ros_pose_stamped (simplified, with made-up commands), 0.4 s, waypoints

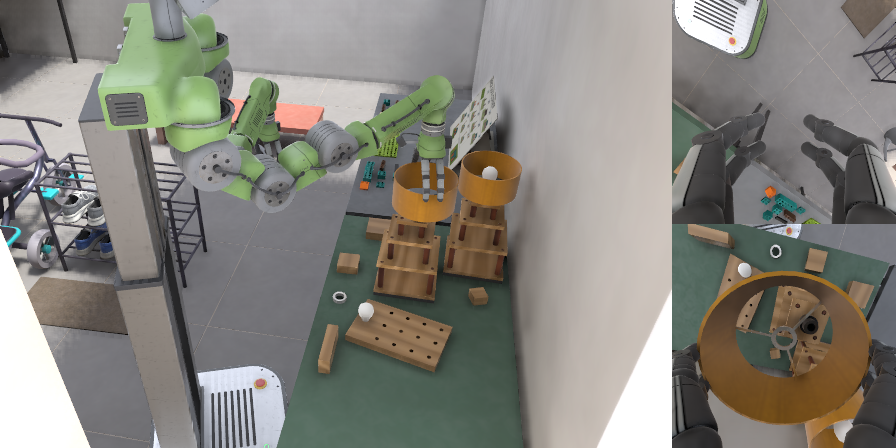R 636 23 395, -1 -1 -100, 12 99 -1, 126, tips 19 -89 136, 18 91 135, -18 91 135, -18 -90 136. L 247 516 216, 0 0 -100, -38 93 0, 42, tips 18 29 146, 18 -29 147, -18 -29 147, -18 29 147. Base. Camera 150 -1242 1228, 15 79 -59, 98 -18 1
right_pose: {position: {x: 0.6363, y: 0.0229, z: 0.3947}, orientation: {x: -0.062, y: -0.998, z: 0.003, w: 0.002}}
right_gripper: {position: 0.1261}
right_thumb: {thumb_x: 0.0186, thumb_y: -0.0895, thumb_z: 0.1359}
right_index: {index_x: 0.0184, index_y: 0.0912, index_z: 0.1353}
right_middle: {middle_x: -0.0184, middle_y: 0.0913, middle_z: 0.1353}
right_ring: {ring_x: -0.0184, ring_y: -0.0897, ring_z: 0.1360}
left_pose: {position: {x: 0.2474, y: 0.5160, z: 0.2155}, orientation: {x: -0.192, y: 0.981, z: 0.001, w: 0.000}}
left_gripper: {position: 0.0422}
left_thumb: {thumb_x: 0.0181, thumb_y: 0.0289, thumb_z: 0.1464}
left_index: {index_x: 0.0184, index_y: -0.0293, index_z: 0.1468}
left_middle: {middle_x: -0.0184, middle_y: -0.0292, middle_z: 0.1467}
left_ring: {ring_x: -0.0184, ring_y: 0.0290, ring_z: 0.1468}
base: {forward: 0.0000, left: 0.0000, turn_left: 0.000}

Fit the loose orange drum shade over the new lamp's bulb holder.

right_pose: {position: {x: 0.6297, y: 0.0785, z: 0.3806}, orientation: {x: -0.053, y: -0.999, z: 0.001, w: -0.002}}
right_thumb: {thumb_x: 0.0185, thumb_y: -0.0689, thumb_z: 0.1446}
right_index: {index_x: 0.0184, index_y: 0.0596, index_z: 0.1476}
right_middle: {middle_x: -0.0184, middle_y: 0.0584, middle_z: 0.1478}
right_ring: {ring_x: -0.0184, ring_y: -0.0596, ring_z: 0.1480}
left_pose: {position: {x: 0.2473, y: 0.5151, z: 0.2161}, orientation: {x: -0.192, y: 0.981, z: 0.001, w: 0.001}}
left_gripper: {position: 0.0428}
left_thumb: {thumb_x: 0.0181, thumb_y: 0.0288, thumb_z: 0.1464}
left_index: {index_x: 0.0184, index_y: -0.0291, index_z: 0.1466}
left_middle: {middle_x: -0.0184, middle_y: -0.0287, middle_z: 0.1463}
left_ring: {ring_x: -0.0184, ring_y: 0.0291, ring_z: 0.1461}
base: {forward: 0.0002, left: 0.0001, turn_left: 0.000}
